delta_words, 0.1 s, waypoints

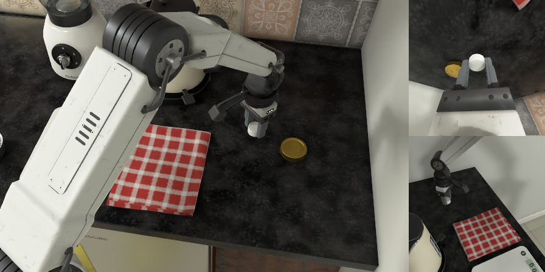R 106 723 599, 0 100 0, -58 0 82, 29. Camera 1681, 0 78 62, 100 1 0

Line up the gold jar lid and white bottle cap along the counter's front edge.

R right 15 near 46 tipaway 0 close 10
